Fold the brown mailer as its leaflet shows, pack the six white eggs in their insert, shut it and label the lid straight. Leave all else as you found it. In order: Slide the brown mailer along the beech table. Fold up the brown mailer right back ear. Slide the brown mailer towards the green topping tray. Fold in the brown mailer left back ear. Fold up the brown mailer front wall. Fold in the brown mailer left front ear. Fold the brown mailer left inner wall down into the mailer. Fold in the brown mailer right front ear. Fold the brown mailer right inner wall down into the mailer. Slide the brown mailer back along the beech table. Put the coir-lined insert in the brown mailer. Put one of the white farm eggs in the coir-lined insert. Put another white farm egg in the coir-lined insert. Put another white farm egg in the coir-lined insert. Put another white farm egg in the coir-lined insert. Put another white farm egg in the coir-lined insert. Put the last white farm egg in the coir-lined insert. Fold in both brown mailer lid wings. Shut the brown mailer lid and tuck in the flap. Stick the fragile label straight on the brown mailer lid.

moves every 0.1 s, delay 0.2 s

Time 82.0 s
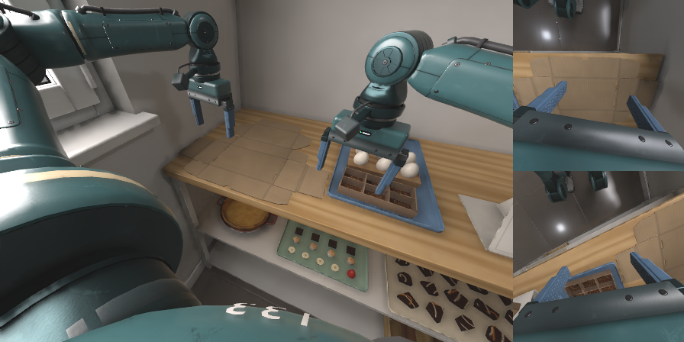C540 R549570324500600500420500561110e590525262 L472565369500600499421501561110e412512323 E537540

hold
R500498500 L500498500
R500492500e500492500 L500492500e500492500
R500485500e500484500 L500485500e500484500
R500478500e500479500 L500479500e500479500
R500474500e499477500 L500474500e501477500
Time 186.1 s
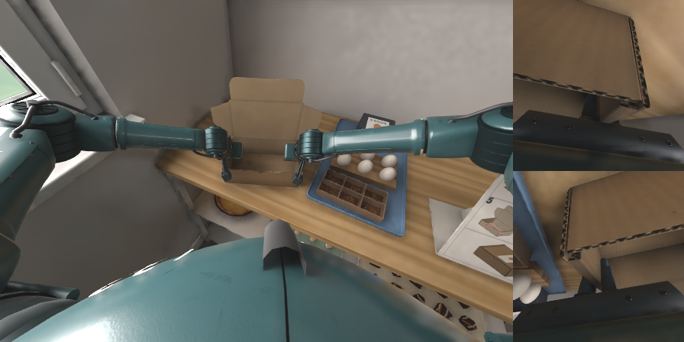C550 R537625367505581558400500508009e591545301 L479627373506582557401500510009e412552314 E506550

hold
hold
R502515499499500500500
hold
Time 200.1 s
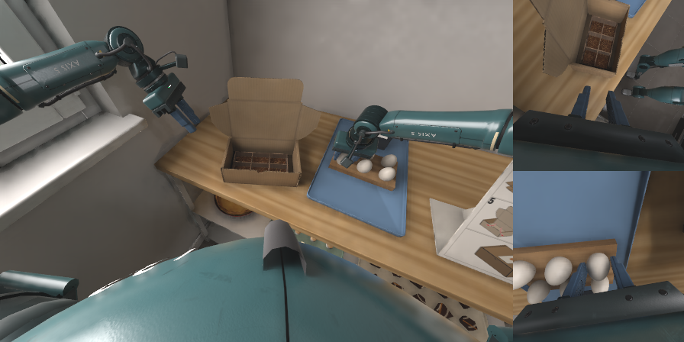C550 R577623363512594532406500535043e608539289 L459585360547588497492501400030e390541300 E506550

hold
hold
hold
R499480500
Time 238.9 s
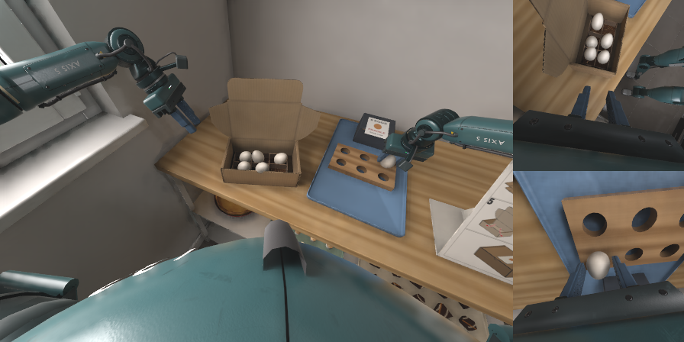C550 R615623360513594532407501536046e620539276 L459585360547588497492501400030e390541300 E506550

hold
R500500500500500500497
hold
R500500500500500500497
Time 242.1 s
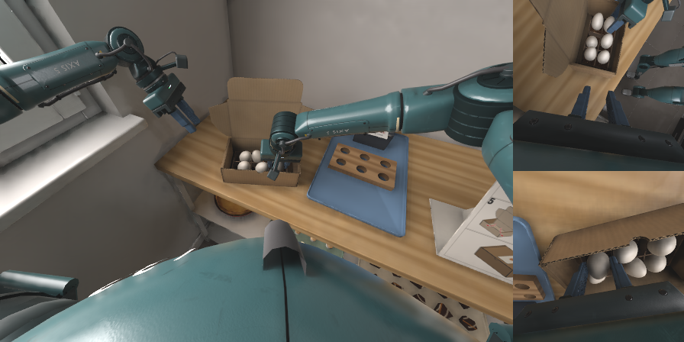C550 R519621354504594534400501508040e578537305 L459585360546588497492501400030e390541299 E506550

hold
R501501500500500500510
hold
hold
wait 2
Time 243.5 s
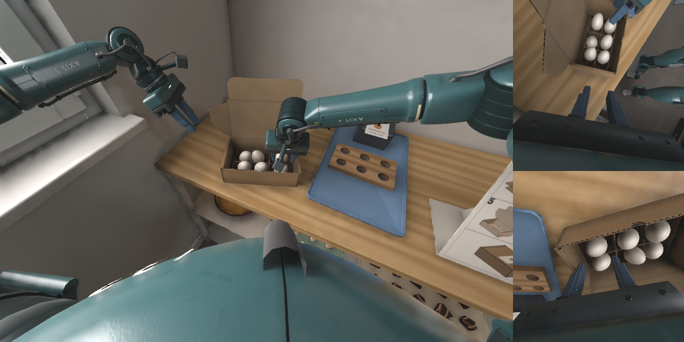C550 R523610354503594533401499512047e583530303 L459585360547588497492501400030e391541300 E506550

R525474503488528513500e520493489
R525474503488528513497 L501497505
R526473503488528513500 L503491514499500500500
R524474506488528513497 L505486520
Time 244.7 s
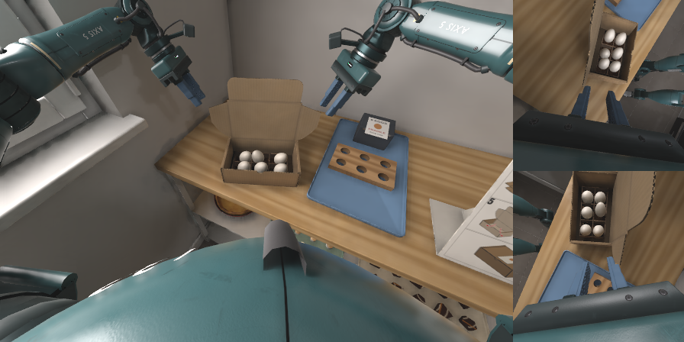C550 R549574367463593501485493599032e597526296 L462574378547588494491498400030e408536312 E506550

R502497513498507503497 L501495508
R501499503
hold
hold
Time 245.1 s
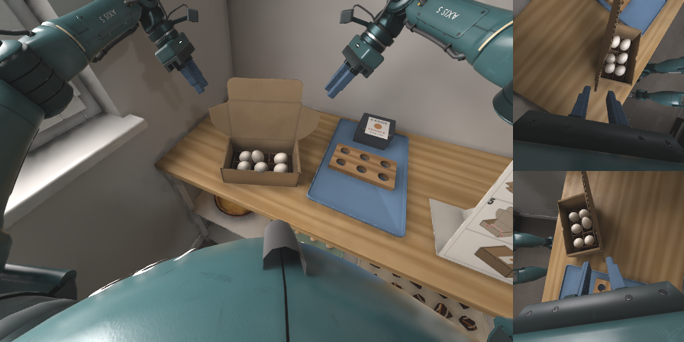C550 R551569376453588501508503600029e587528301 L464569385547588494491498400030e419533316 E506550

L500501500
hold
hold
hold
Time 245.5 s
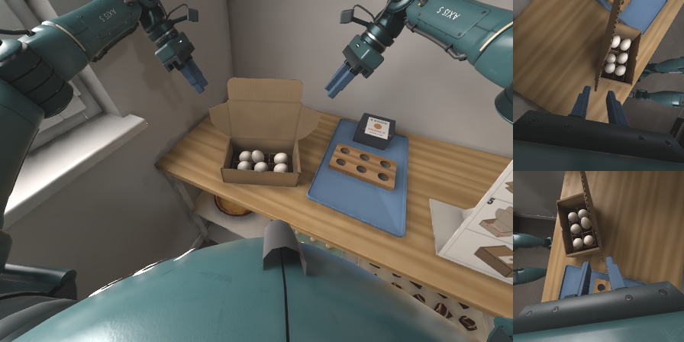C550 R551569376453588502508502600029e588528301 L464569385547588494491498400030e419533316 E506550

R500502500 L500502500
R500509500e498507500 L500509500e501508500
R500518500e498517500 L500518500e501517500
R500523501e499523500 L500523501e501523500
R500522501e499523500 L500522500e501523500
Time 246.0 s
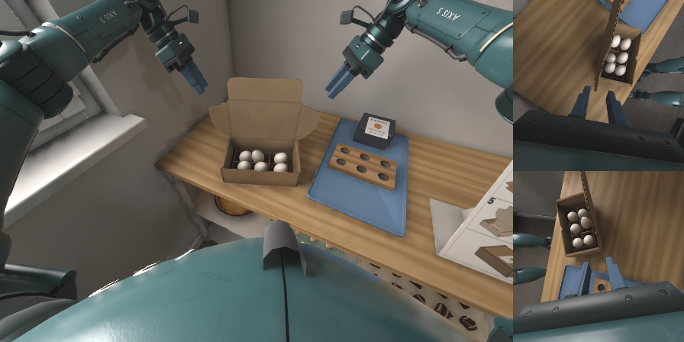C550 R551569376454589502508502600029e587527301 L464570385547588494491498400030e419533316 E506550

R500518500e499519500 L500518499e500520501
R499510499 L500510500
hold
R500500500
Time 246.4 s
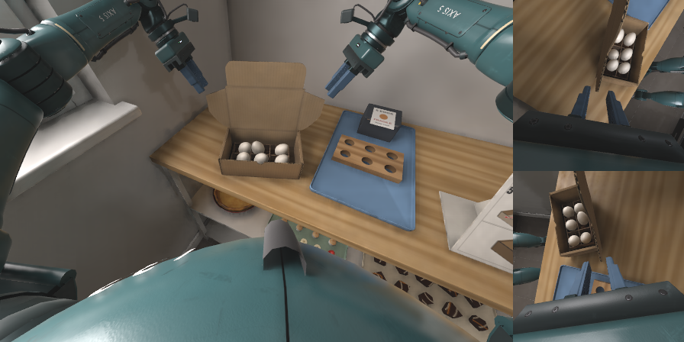C550 R551569376453589502508502600029e587527301 L464569385547588494491498400030e419532316 E506550

hold
hold
R499502500500500500495 L501502500500500500494
R495510501 L505510498
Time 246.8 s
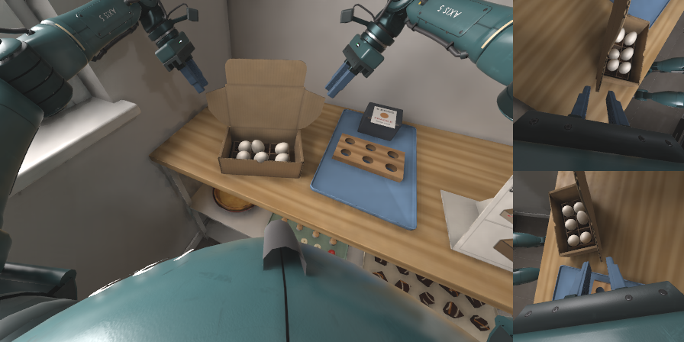C550 R551569376454589502508502600029e587527301 L464569385547588494491498400030e419532316 E506550

R491519502 L509519498
R489524502 L511524498501499500500
R490522502501500501500 L511523498
R493514501 L506514498
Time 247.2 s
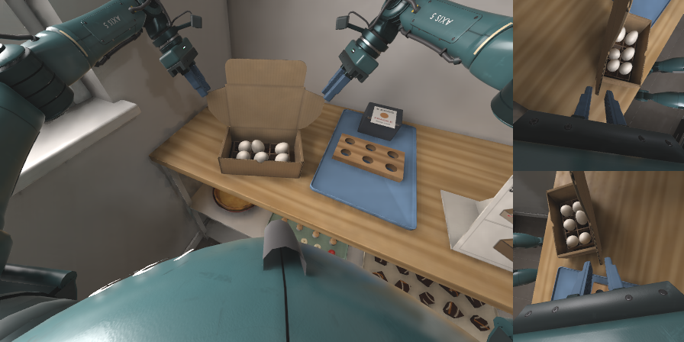C550 R549573377453589502508502600024e587529302 L466573384547588494491498400024e418535316 E506550

hold
L500500500
R500499500500500500476 L500500500500500500476
hold
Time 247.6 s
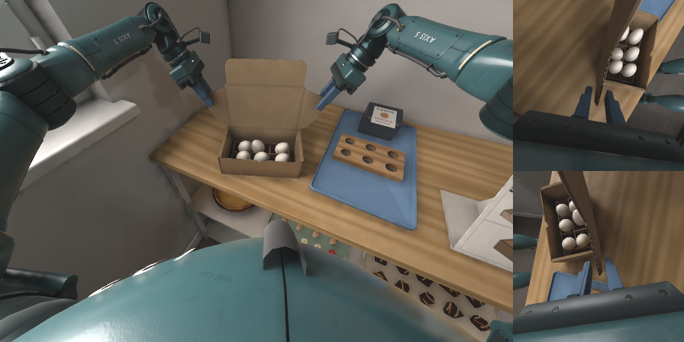C550 R546580377453588503508501600024e587532302 L469580384547588495492499400024e416538316 E506550

hold
hold
hold
hold
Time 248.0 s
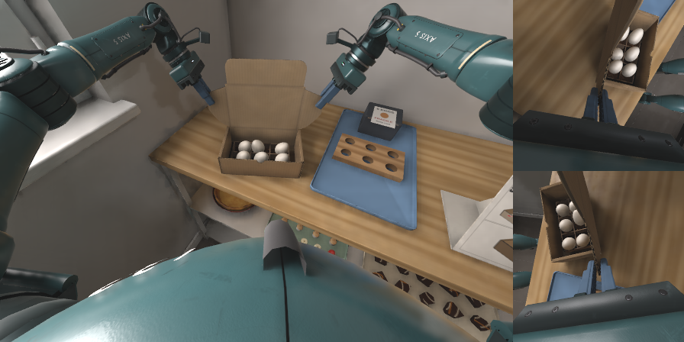C550 R546579377453588503508501600005e587532302 L469580384547588495492499400003e417538316 E506550

hold
hold
R499500496501511499500 L501500495501490500500
R498500491502521499500 L501500490502479500500
R496501487503525500500 L502500487503475500500
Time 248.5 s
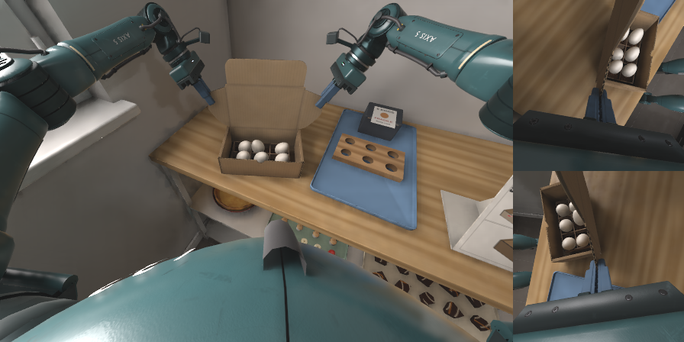C550 R546579377453588504510501599002e587532302 L469580384547588496494499400002e416538315 E506550

R496501488503525500500 L503500488502475499500
R495501489502525500500 L504500488502475499500
R494501489502525501500 L505501489502475499500
R493502489503525501500 L506501489502476498500
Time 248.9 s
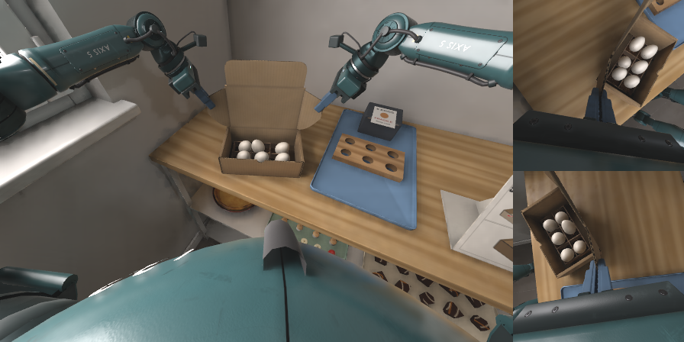C550 R545579372458587525546496589002e602527293 L469580379545587518531504405002e402538308 E506550

R493502490503524502500 L506501490502476498500
R492502491502524502500 L507501490502475498500
R492502492502524502500e491476498 L507501491502475498500
R491502493502525502500e487478501 L508501492502476497500
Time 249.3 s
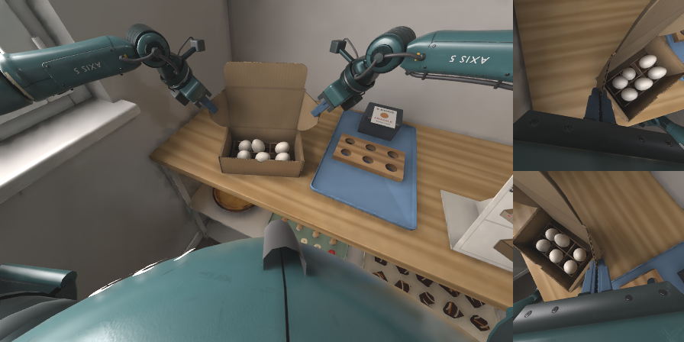C550 R542580368469585543575494566002e606520288 L471580374537585537564506423002e395536303 E506550

R491502494502525503500e484484505 L508501493502476497500
R491502495502525503500 L509501493502475497500
R491502495502525503500 L509501494502475496500e514495510
R491503496503525503500 L509502495503476496500
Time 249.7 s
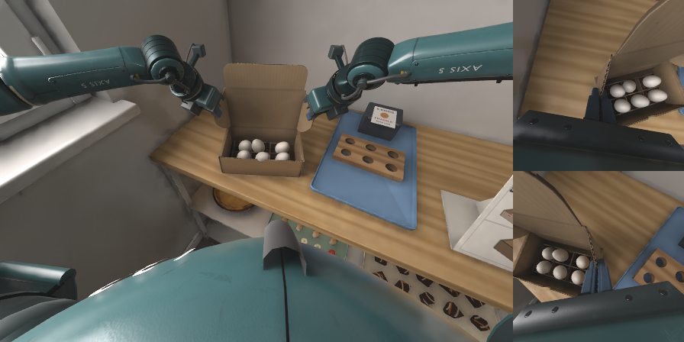C550 R538581365485582555594495533002e602511288 L474581370524582552588505452002e395534303 E506550

R491503497503524504500 L509502496503476496500
R491503497504524504500 L509502496503476495500
R492505496506521504500 L508503495505479495500
R496509492512513502500 L503508491512488497500
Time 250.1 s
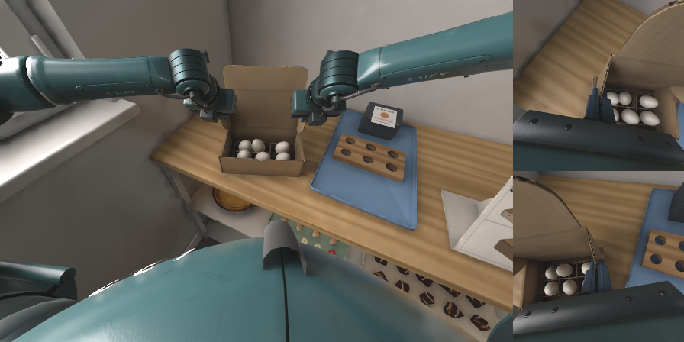C550 R534581363502578562600499497002e593508292 L478582368507579561599501487002e402533308 E506550

R499514487518504499500 L499513488519497498500
R502517485521498497500e496513508 L496516486522502500500
R502517487520496496500e496515509 L496516488520504501500
R502511492512498497500 L497510492513503500500
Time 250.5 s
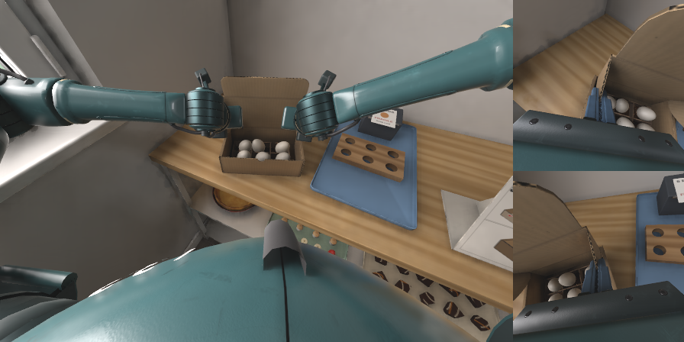C550 R532585359511562577599504484002e587511296 L480586364502563578600497500002e405537310 E506550

R501504497504500499500
hold
hold
R501501500499501500518
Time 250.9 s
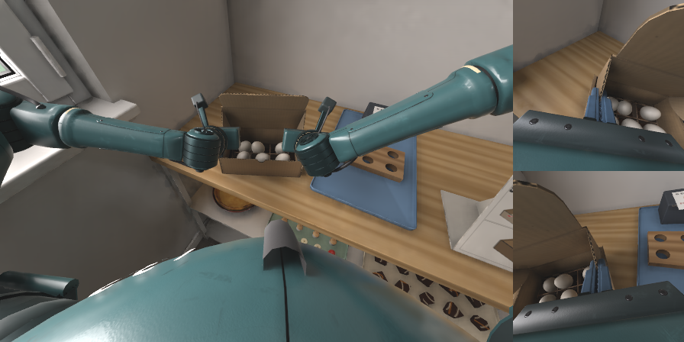C550 R532589356509549587599503488002e586515299 L479589361505549587600497496002e403543309 E506550

hold
hold
L500501500
R499498497500500500504
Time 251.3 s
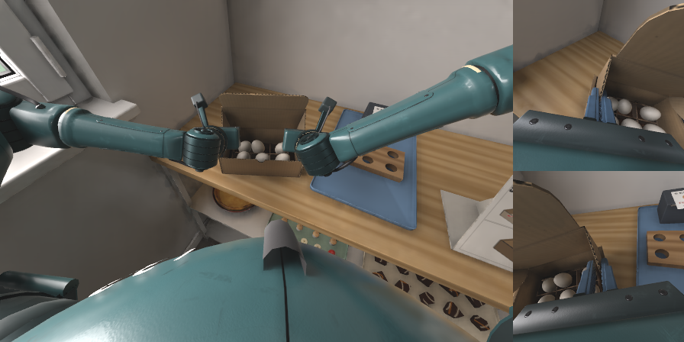C550 R533589356509550586599503488016e586515299 L479589361505549587600497496002e403543309 E506550

R500487484499497498500
R501474471496492496526e514473482
R506467475491484490500e527464469
R511467487487477485500e537468459
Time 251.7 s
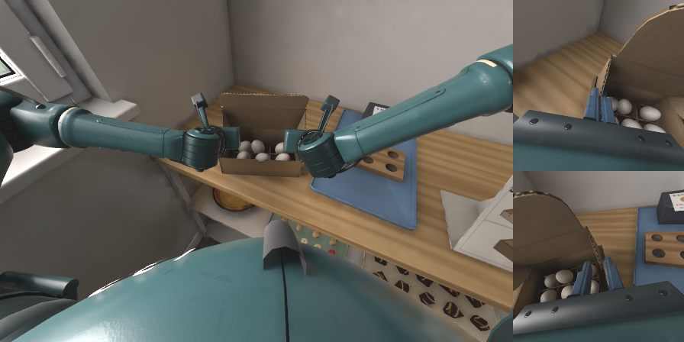C550 R533585351508551586600501491028e587514297 L479589361505549587600497496002e403543309 E506550

R513468494486475484500
R512469495486475484500
R507472500487476485540
R497474510488478486540
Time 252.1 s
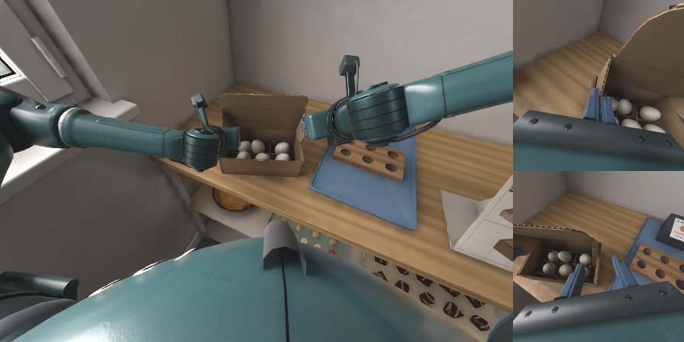C550 R537571346493566575595481525050e600499281 L479589361505549587600497496002e403543309 E506550

R490476518489479486540e485487500
R482476524488478486540e485504518
R476476529487477485533e478512531
R474477531487476485500e466512535
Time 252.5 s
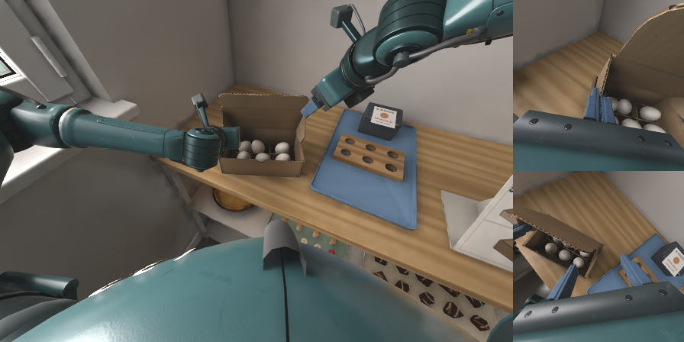C550 R536560351487580559576470558081e598489273 L479589361505549587600497496002e403543309 E506550

R474476532487476485500
R474481529488478486500
R472491525489480487500
R470500522491481488500
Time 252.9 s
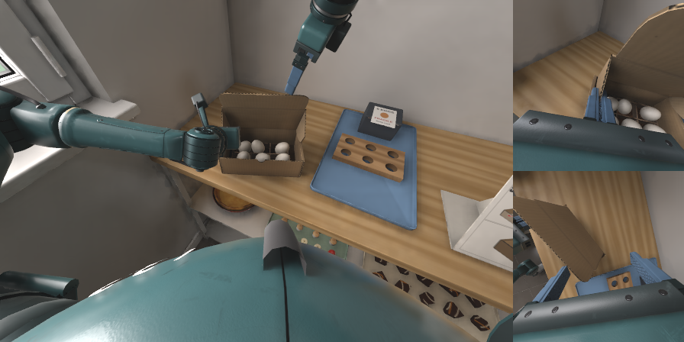C550 R525549364489592537544471585110e584494287 L479589361505549587600497496002e403543309 E506550

R469511517492483489500
R468520512493485490500
R474522503495489493500
R487517492498495497500
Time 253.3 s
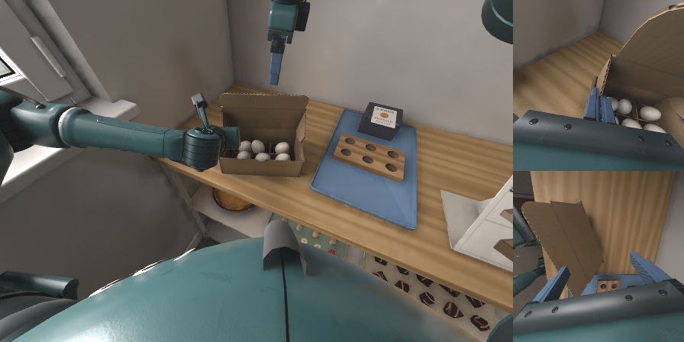C550 R511551372498598520515481597110e559503299 L479589361505549587600497496002e403543309 E506550

R498514486
R500516485
R500520488
R500524492
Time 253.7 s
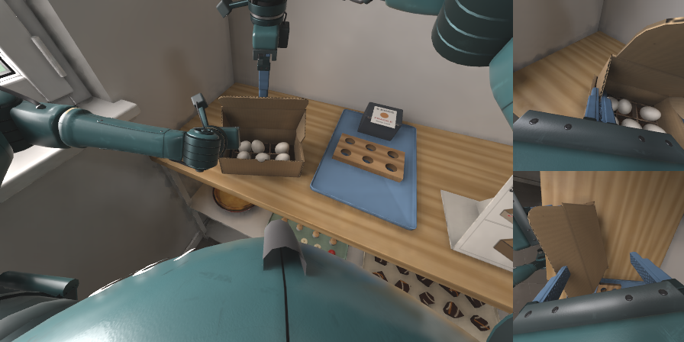C550 R506559369501599517507483598110e551508301 L479589361505549587600497496002e403543309 E506550

R500527498
R501527504
R501522507
hold
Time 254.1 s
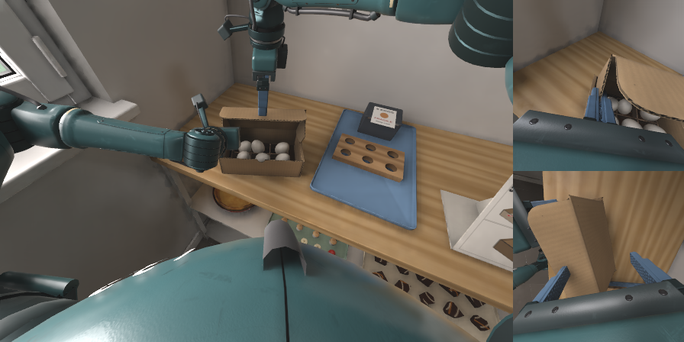C550 R506568365501599515507485599110e556508302 L479589361505549587600497496002e403543309 E506550

hold
hold
L500501499499500499518
hold
hold
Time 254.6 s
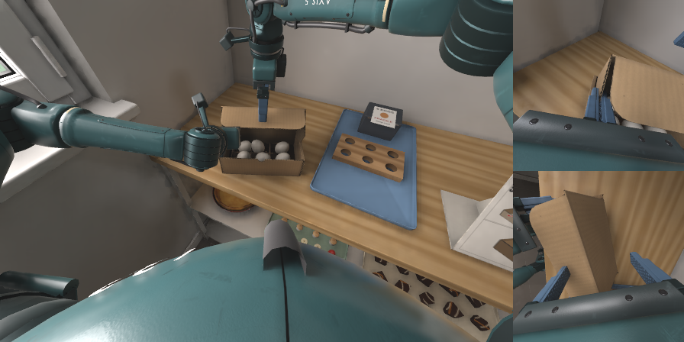C550 R506571366501599515507485599110e556511303 L479589361504549587600498496002e403543309 E506550

hold
L500500501500500500500
hold
L499495493500501500500
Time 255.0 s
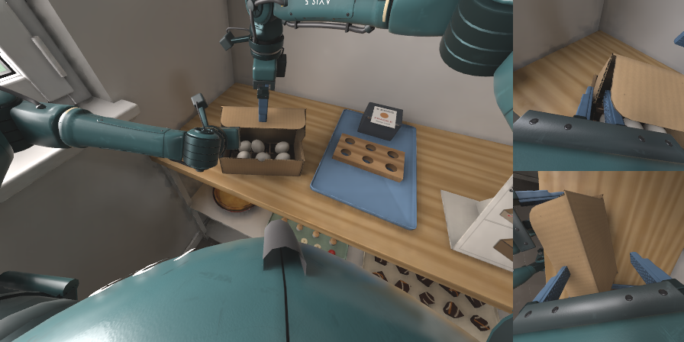C550 R506571366501599516506484599110e556511303 L479589361505550587600497496020e403543309 E506550

L497485477500503501500e492490495
Re499497499 L491483475500510503500
L482490490499520506500
L478498505499528507500
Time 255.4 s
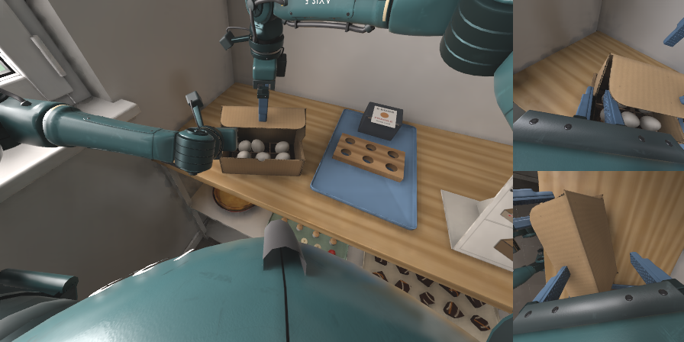C550 R506571366501599516507484599110e556511303 L478585354508550586600498492020e401541308 E506550

L479503512499532508500
L485502512499526506500
L493500507500513502500e487506482
Le494516493
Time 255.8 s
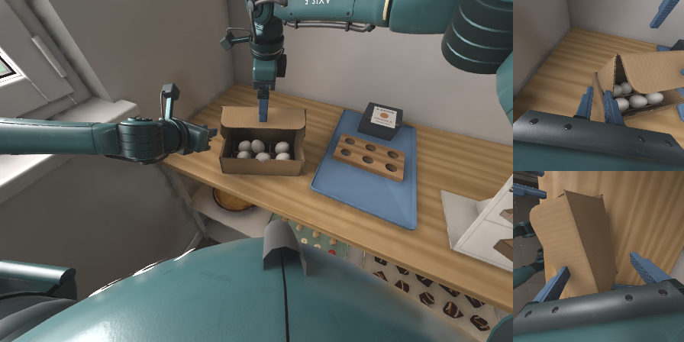C550 R506572366501599516507484599110e556510302 L469584356535553577588509454020e382537291 E506550

Re500501501 L499501501e497519496
Le498518496
Le500518497
L499501500e500519496
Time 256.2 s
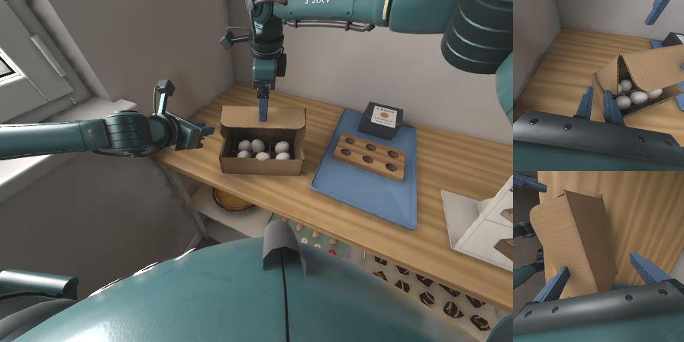C550 R506571366501599516507484599110e556510302 L468584357540553575585509448020e378541285 E506550

Le499518495
L500501500500500501500e501518497
Le501519497
Le502518497
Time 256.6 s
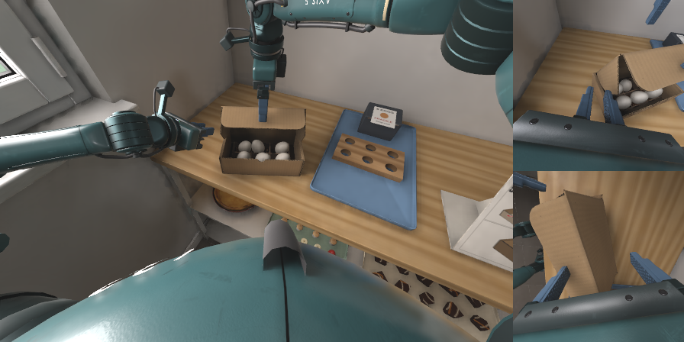C550 R506572366501599516507484599110e556510302 L468584357540553575585509448020e378549284 E506550

Le502519496
Le504521496
Le504522495
Le505523495
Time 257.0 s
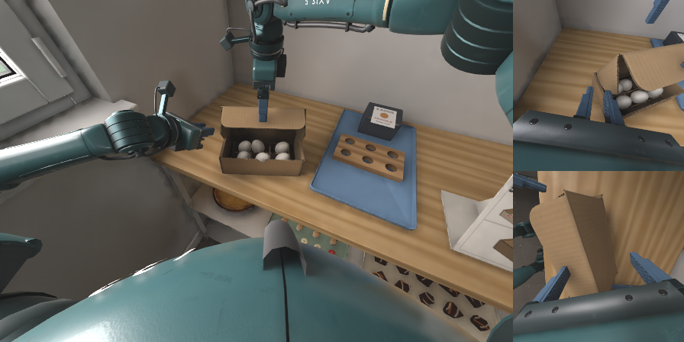C550 R506572366501599516507484599110e556510302 L468584357540553575585509448020e379557282 E506550

R500500500500500500500 L499499501
L499499501500500500500
hold
hold
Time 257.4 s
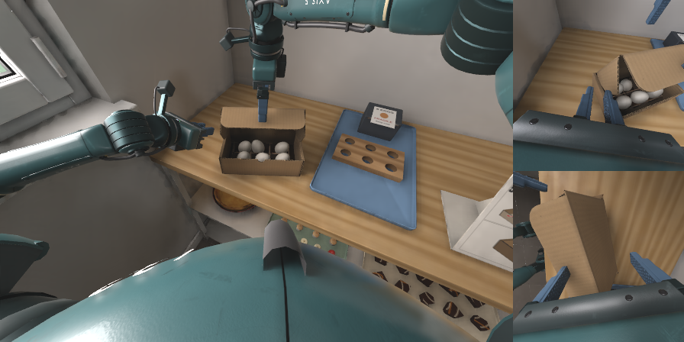C550 R506571366500599515507485599110e556510302 L468584357540553575585509448020e379560282 E506550

hold
hold
Le498489502
Le497483503
Le497482503
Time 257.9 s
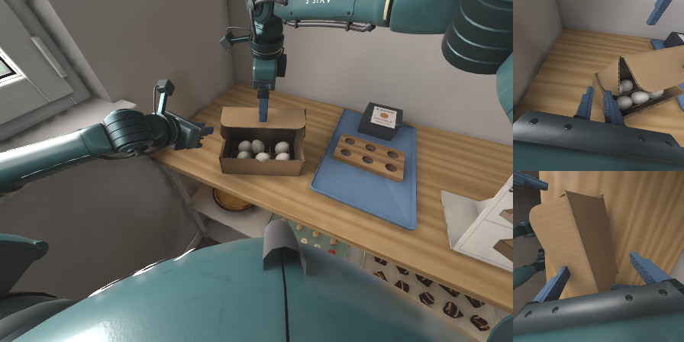C550 R506571366501599515506485599110e556510302 L468584357540553575585510448020e379560282 E506550

Le498483503
L500500500e498482503
Le499484503
Le500486503
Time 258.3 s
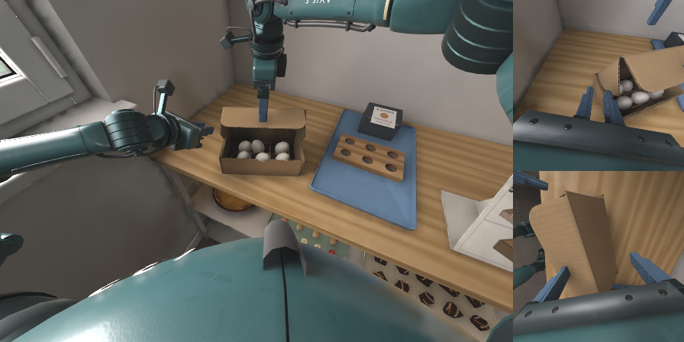C550 R506571366501599515506485599110e556510302 L468584357539553575585510448020e378552283 E506550

Le500484503
L500500500500500499500e501483503
Le500486502
hold
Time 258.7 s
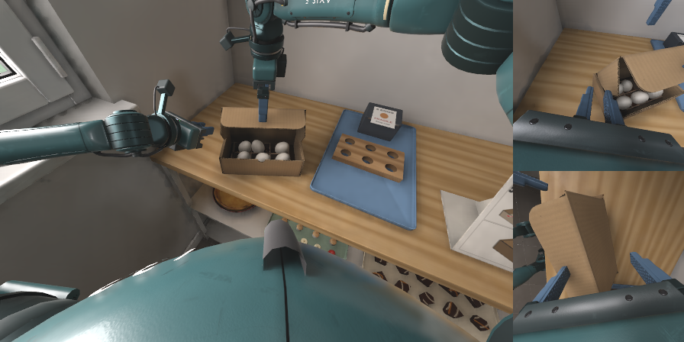C550 R506572366501599515506485599110e556510302 L468584357539553575585510448020e378545284 E506550

hold
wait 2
L499501502500500501500
L498502505500500502500
L496504508499500504500
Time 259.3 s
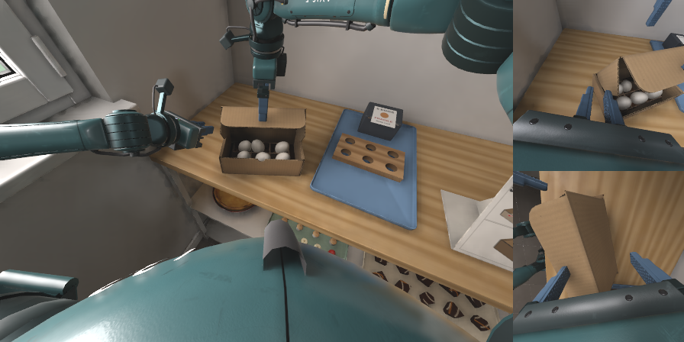C550 R506571366500599515506485599110e556510302 L468583357540553575585509448020e378541285 E506550

L494505512499500506500
L492507517499500508500e506501508
L490509520498500511500e507504510
L488510522497501512500e508503511
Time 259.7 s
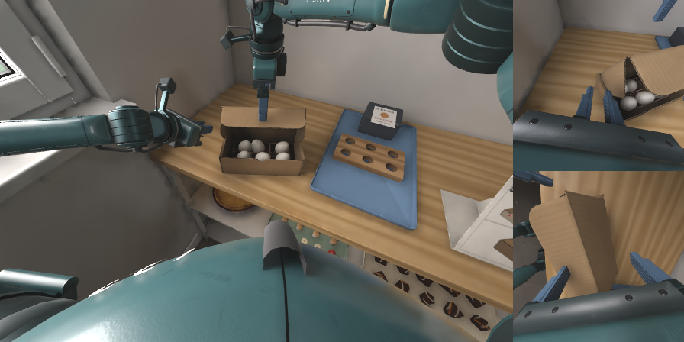C550 R506571366501599515506485599110e556510302 L466585361537556575584514448020e379541287 E506550

R500502502 L487510525497502513500e509501512
L487511526496503514500e511500514
L487511525494504514500e513502515
L488511525492505514500e513502515
